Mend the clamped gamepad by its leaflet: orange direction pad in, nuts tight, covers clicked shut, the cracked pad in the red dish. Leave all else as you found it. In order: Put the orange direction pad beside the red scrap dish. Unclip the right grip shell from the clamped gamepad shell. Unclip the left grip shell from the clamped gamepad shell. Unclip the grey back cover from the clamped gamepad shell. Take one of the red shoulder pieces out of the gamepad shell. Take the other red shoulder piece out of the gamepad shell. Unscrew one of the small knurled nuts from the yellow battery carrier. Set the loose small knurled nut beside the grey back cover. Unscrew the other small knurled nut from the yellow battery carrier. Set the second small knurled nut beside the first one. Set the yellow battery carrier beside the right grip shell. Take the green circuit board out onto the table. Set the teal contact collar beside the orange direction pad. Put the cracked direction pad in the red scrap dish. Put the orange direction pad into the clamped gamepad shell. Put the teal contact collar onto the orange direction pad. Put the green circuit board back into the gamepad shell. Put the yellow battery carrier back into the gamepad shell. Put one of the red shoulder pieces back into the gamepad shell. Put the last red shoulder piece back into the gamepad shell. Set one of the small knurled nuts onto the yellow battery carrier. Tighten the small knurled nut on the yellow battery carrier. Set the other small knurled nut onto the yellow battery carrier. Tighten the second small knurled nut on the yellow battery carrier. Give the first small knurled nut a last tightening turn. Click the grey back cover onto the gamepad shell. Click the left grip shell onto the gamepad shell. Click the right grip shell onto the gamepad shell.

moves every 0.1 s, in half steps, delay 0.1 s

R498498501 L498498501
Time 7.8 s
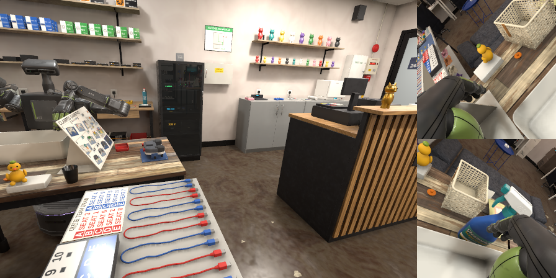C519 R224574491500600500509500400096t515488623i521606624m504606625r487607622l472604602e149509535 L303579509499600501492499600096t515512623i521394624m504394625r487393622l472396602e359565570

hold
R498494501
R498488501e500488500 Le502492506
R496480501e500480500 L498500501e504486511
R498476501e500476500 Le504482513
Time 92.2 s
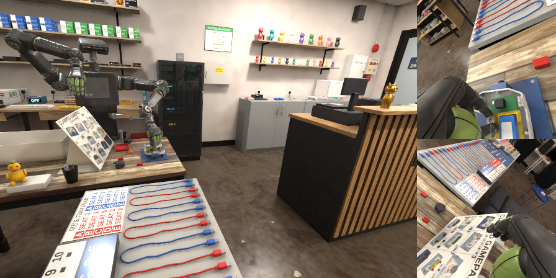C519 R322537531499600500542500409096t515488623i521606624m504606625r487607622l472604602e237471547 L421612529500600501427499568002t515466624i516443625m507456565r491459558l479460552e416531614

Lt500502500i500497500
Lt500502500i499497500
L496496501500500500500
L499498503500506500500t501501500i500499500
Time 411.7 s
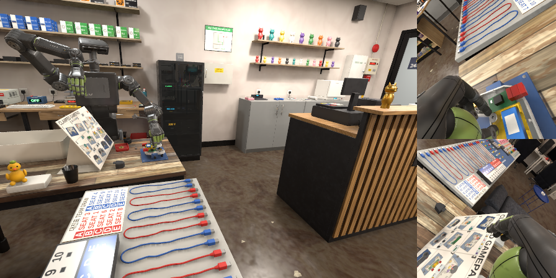C519 R322537531499600500542500409096t515488623i521606624m504606625r487607622l472604602e237471547 L422612530498600501439498579006t515468624i516439625m507456573r490460565l479461559e399580623

L496496499499488498500t502488496i502512496m500500497r500500497l501500497
L496496499500540500500m500500497r500500497l501499498
L497496497500580500500t503488497i502512496m500500497r500500497l501499498
L497496497500598500500m500500497l500500498
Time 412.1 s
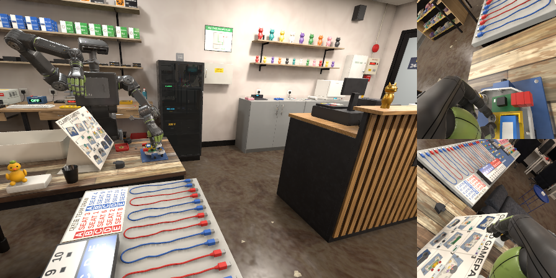C519 R322537531499600500542501409096t515488623i521606624m504606625r487607622l472604602e237471547 L422612530499600501430498571000t514464623i516442624m507456570r490460561l479460555e397581621

L495496497500602500500t501488496m500500497r500500497l500500498
L492498496501600502500t499490496i502511496m500500497l500500498
L490498495501596502500t499496498i501507497
L489496498499564503500t501499500i501503499m500500501r500500501l501500500
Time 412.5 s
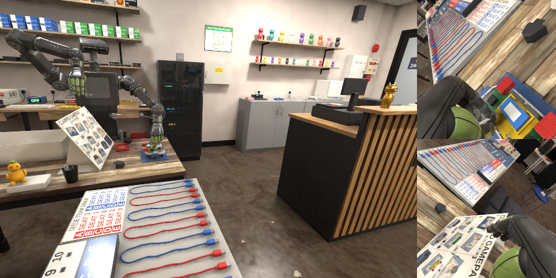C519 R323537531499600500542500409096t515488623i521606624m504606625r487607622l472604602e237471547 L423612530500600502495498600000t516461623i516442625m507456566r491460558l479460553e404574624

L491496499499522503500t501501500i500499500l500500501
L494498502500472500500t502502500i500496500
L498498507500428500500t501502500i499496500e485534524
L501498508500406500500
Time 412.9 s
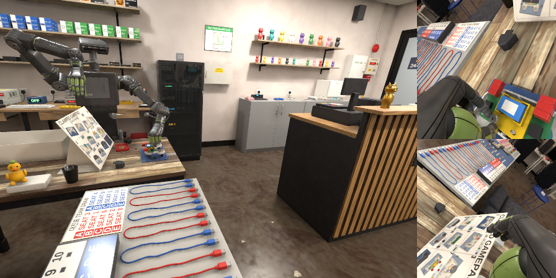C519 R322537531499600500542500409096t515488623i521606624m504606625r487607622l472604602e236471547 L422612529500600501514499599003t515466624i516441624m507456567r491460559l479460553e405572622

L500498506500398500500t499502501i499498501m500501506r500500505l500501504
L495498504500394500500t499498500i500502500m499501507r499500507l500501506
L492498501499396498500t499501501i500499501
L494496500499426498500t500498500i500502500
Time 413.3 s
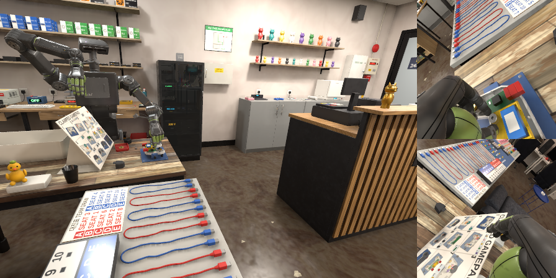C519 R322537531499600500542500409096t515488623i521606624m504606625r487607622l472604602e237471547 L422612530498600501446498584005t515467624i515438625m507457571r490460563l479461557e399580623

L496494501t501493498i501506498m500499499r500500499l501500500
L498496501501522497500t502486496i502513496m500500497r500500497l501500497
L500498500502570499500t501484495i502514495
L500498500500594500500m500500497r500500497
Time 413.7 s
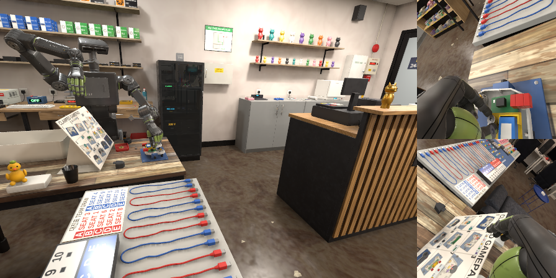C519 R322537531499600500542501409096t515488623i521606624m504606625r487607622l472604602e237471547 L421612530499600502427498569002t515465624i516441625m506456572r490460564l479461558e396581620

L497498499498600501500t501487496i502512496m500500497r500500497l501499498
L497498497500600500500t500490497i502510497m500500497l501499498
L497498497501598502500t498491497i502509497m500500497r500500497l500499498
L497496497499574503500t498495499i501505499m500500499r500500499
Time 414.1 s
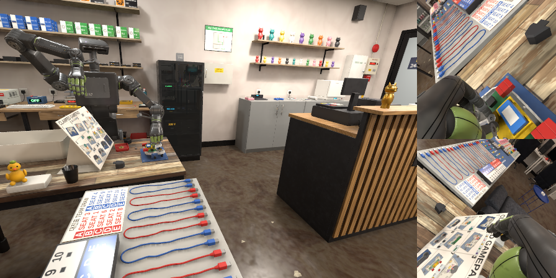C519 R322537532499600500542500409096t515488623i521606624m504606625r487607622l472604602e237471547 L422612529500600502490498600001t518465624i516441625m506457569r490460561l479460555e403575624

L496496499498536501500t500501500i500499500m500500502r500500501l500501501
L494496502500488500500t501503500i499497500m500500502l500500501
L497498505500440500500t500503500i499495500l500500501e489530523
L500498506500410500500t501502500
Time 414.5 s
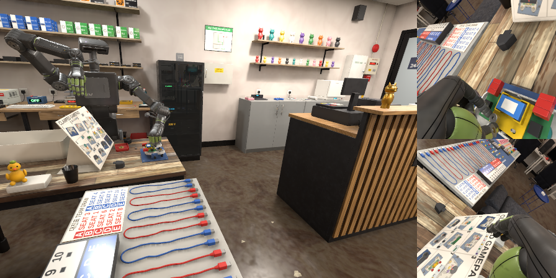C519 R322537531499600500542501409096t515488623i521606624m504606625r487607622l472604602e237471547 L422612529499600501518499598003t517466624i516440625m506457569r490460561l479460555e405572621

L498498507499400498500t500502500i500499500m500500501r500500501l501500501
L496496506499398498500t498499500m500500505r500500505l501501504
L492496501499398498500t499494498i501505499m500500503r500500503l501501503
L491496499499416498500t499499500i500502501m500500504r500500503l500501503
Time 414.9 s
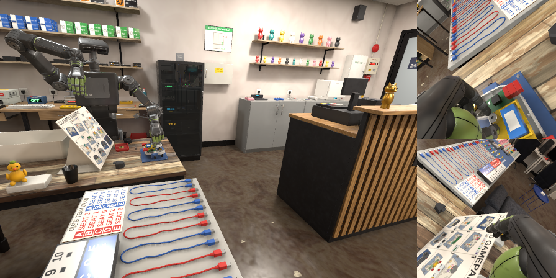C519 R322537531499600500542500409096t515488623i521606624m504606625r487607622l472604602e237471547 L422612530499600501450498587006t517468624i516438625m506457571r490460563l479460556e400579624

L494496500499456498500i500498501
L496496499502508499500t501495499i500502499m500500499
L497498499502558499500t501488497i501508497m500500497r500500497l501499498
L500498500500590500500t501488496i501510496
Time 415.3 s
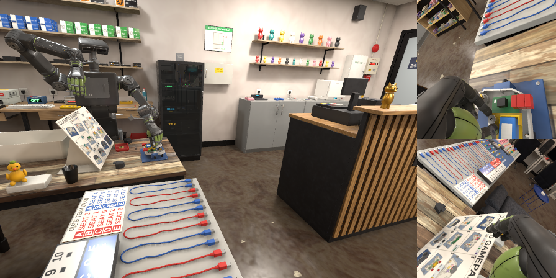C519 R322537531499600500542501409096t515488623i521606624m504606625r487607622l472604602e237471547 L421612530499600501425498566004t515467624i516439625m506457574r490460566l479461559e395582619

L500498500500600500500t501491497i501507498m500500497l501499497
L499498498500600500500t500490497i501508497m500500497r500500497l500500498
L499498498501600502500t499489497i502510497m500500497l500500498
L499496498501586502500t498492498i501507498m500500499
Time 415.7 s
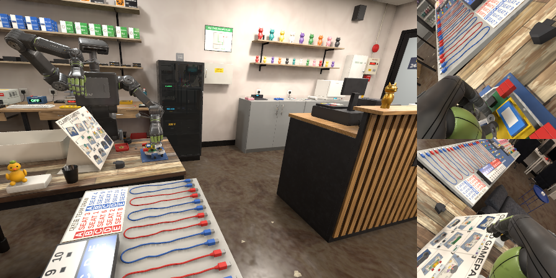C519 R322537532499600500542500409096t515488623i521606624m504606625r487607622l472604602e237471547 L422612529500600502485498599001t518464623i516440624m506456570r490460562l479460556e403576624

L499496498498548501500t498498499i500502499m500500501r500500501l500500501
L497498499498502501500t500502500i500498500m500500502r500500502
L499498503500452500500t500502500
L500496506500418500500
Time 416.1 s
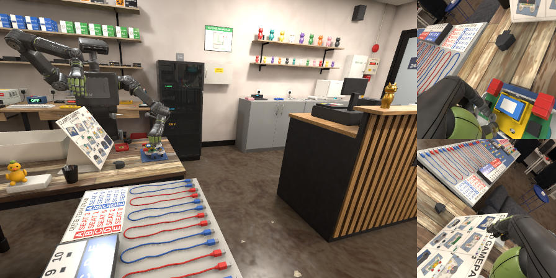C519 R322537531499600500542501409096t515488623i521606624m504606625r487607622l472604602e237471547 L422612529499600501520499598002t517465624i516440624m507456570r490460562l479460556e405572621

L498496507499404498500i500501500
L497496505499402498500t498502500i499497501m500500504r500500503l500501503
L494498502498400501500t498496499i500502500m500500503
L492498501500404500500t499489497i501508498m500500499r500499499l500500499
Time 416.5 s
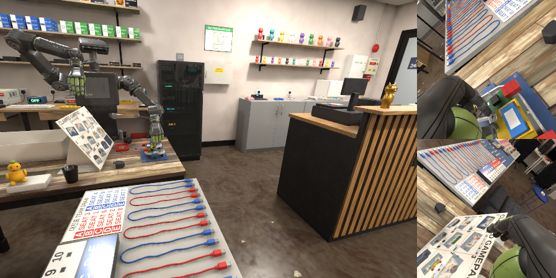C519 R322537531499600500542500409096t515488623i521606624m504606625r487607622l472604602e237471547 L422612530499600502456498590004t517466624i516438625m507456571r490460563l479461557e402577625

L491496499499440498500t501485496i502513496r500500497l501499497
L495496497499486498500t502487496m500500497
L497496497502540499500t504487496i502510496m500500497r500500497l501499498
L497496497503582501500m500500497r500500497l500499498
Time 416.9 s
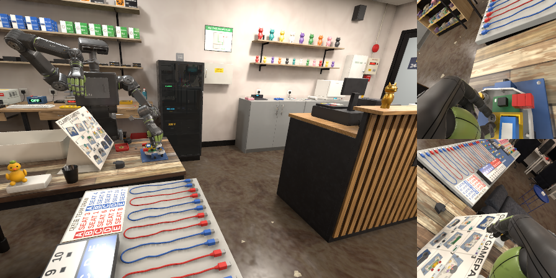C519 R322537531499600500542501409096t515488623i521606624m504606625r487607622l472604602e237471547 L422612530499600501422499563000t513463623i516441624m507456571r490460562l479460556e396581620

L497498497501600502500m500500497l500500498
L496498495498602501500t502487496i502511497m500500497r500500497l500500498
L494498494498600501500t500487496m500500497l500499498
L490496495501594502500t500490497i501509497l500500498
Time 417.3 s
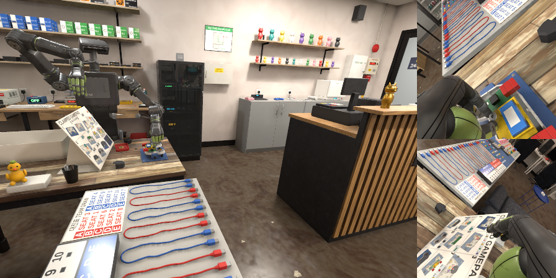C519 R322537532499600500542500409096t515488623i521606624m504606625r487607622l472604602e237471547 L423612530500600502478498597000t516462623i516441624m507456567r491460559l479460554e404575625

L488496496501564502500t501497499i501503499m500500501r500500501l501500500
L490496497499524503500t501502500i500499500l500501501e504486488
L492498503501472502500t502503500i500496500e496514512
L498498507501428502500l500500501e485536524
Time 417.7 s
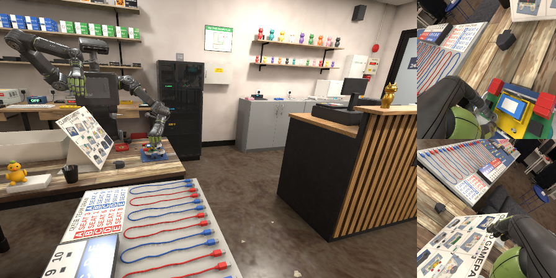C519 R322537531499600500542501409096t515488623i521606624m504606625r487607622l472604602e236471547 L423612529500600501523499597000t515464624i516442624m507456567r491460559l479460553e406570621

L498498507500406500500
L498498507500400500500t500501500i499497501m500500503r500500502l500500502
L495498504500398500500t499499500m499500507r499500507l500501506
L492498501499398498500t500493498i500503499m499500505r499499505l500501504
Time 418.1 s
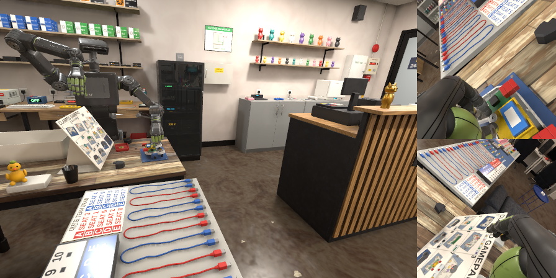C519 R322537531499600500542500409096t515488623i521606624m504606625r487607622l472604602e237471547 L422612530499600502464498593004t516466624i516438624m507456568r491460560l479460554e402577625

L491496499499422498500t500489497i501509497m500500499r499499499l501500500
Lt502487496i502512496m500500497r500500497
L497496499499518498500t503487496m500500497r500500497
L499498498500564500500t504487496m500500497r500500497l501499498
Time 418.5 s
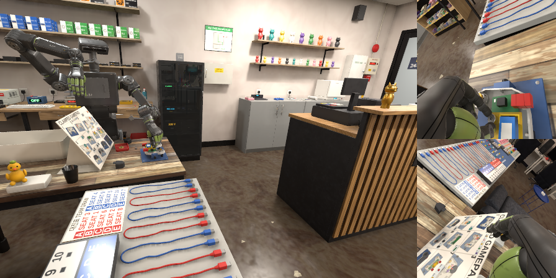C519 R322537531499600500542501409096t515488623i521606624m504606625r487607622l472604602e237471547 L421612530498600501422498563000t513463623i516440624m506456570r490460562l479460556e396581619

L499496498500564500500m500500497l500499498
L497496499500532500500m500500497r500499497l500500498
L497496497500508500500m500500497r500499497l500500498
Lt500487495m500500497l500499498
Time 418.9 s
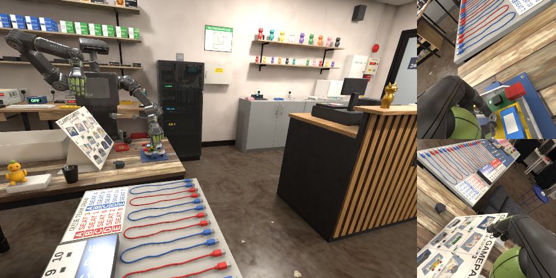C519 R322537532499600500542500409096t515488623i521606624m504606625r487607622l472604602e237471547 L422612530499600501449498586000t516463624i516441624m506456567r490459559l479460554e401578624

hold
L495498497500526500500m500499498r500499499l500499499
L495498497500568500500
L497498497500592500500
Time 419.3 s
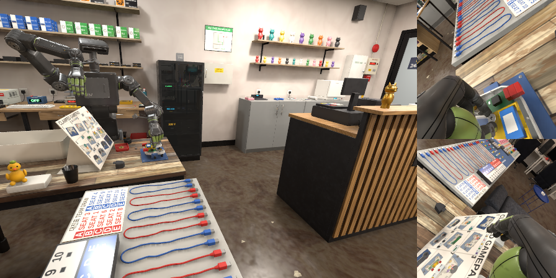C519 R322537531499600500542500409096t515488623i521606624m504606625r487607622l472604602e237471547 L422612530499600502457498590000t515464624i516440624m507456564r490459557l478459552e401578625

L497498497501596502500i502510497r500499499l500500499
L494498496501578502500t501493498i501505499
L495496497498540501500t501501500i500499500r500501500l500500501
Lt500503500i500497500r500501501l500500501
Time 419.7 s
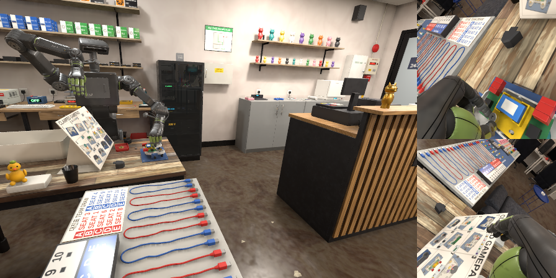C519 R322537531499600500542501409096t515488623i521606624m504606625r487607622l472604602e237471547 L423612529500600501519499598000t515463623i516441624m507455563r490457556l478458551e405571621

hold
hold
Li500501500
Li500502500
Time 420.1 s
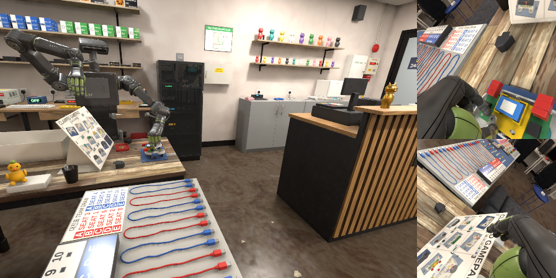C519 R322537531499600500542500409096t515488623i521606624m504606625r487607622l472604602e237471547 L422611529500600500524500597005t515467624i516438624m507455563r490458557l478458552e405571621

hold
Li500502500
Lt500498500
hold
L499498503t499498500
Li500502500
hold
L499498503500496500500t500498500i500504499
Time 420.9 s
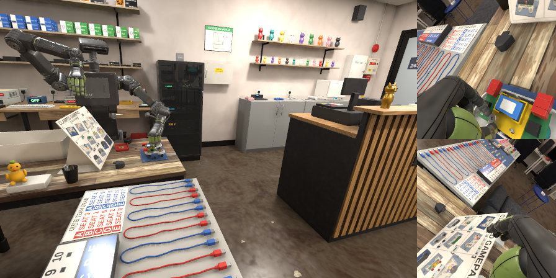C519 R322537531499600500542500409096t515488623i521606624m504606625r487607622l472604602e237471547 L422612529500600501524500597004t515465624i516439624m507455563r490458557l478458552e405571621

L499498503502468499500
L501498504502436499500t500498500i500505499
L500498506500420500500
L498496507497418499500t500498500i500505499
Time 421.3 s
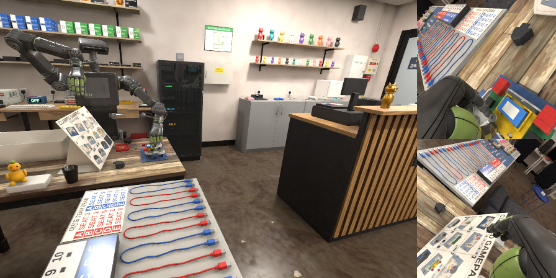C519 R322537531499600500542501409096t515488623i521606624m504606625r487607622l472604602e237471547 L423612529499600502492498600002t515464624i516441624m507455563r490458557l478458552e405573624

L492496503497416499500i500506498
L487498498500420500500t501501500i499500500m500501512r500501509l501503508
L488496496500448500500t502488496i502510497m500501510r500501508l501502507
L490496497500484500500t505473488i504523489m500500505r500500504l501501503e497498491
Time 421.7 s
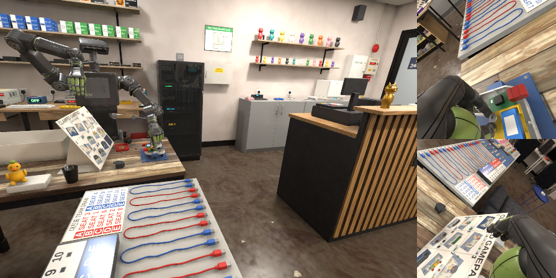C519 R322537531499600500542500409096t515488623i521606624m504606625r487607622l472604602e237471547 L422612530499600501439498579001t513465624i516441625m507457569r490460561l478461556e401578624

L493498498500516500500t507462479i507534480m500500497r500500497l501499497
L492496496501536502500t507465481m500500497r500500497l501499497
L486496496501544502500t508476486i505530482m500500497r500500497l501499498
L485496501501548502500t507485492i505527485m500500497r500500497l500500498
